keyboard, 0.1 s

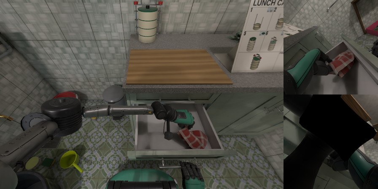R 196 602 59, 0 53 85, 1 -85 53, 0, tips 15 46 122, 19 53 125, 5 45 123, -12 50 121, -27 61 109. L 231 526 214, 31 95 -1, -95 31 -2, 0, tips 17 -41 125, 20 -55 127, 6 -45 63, -10 -43 56, -22 -42 51. Base. Head 0 40. Camera 1245, 0 77 64, 100 0 0

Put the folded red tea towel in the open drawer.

L> a7 f6 w1 l1
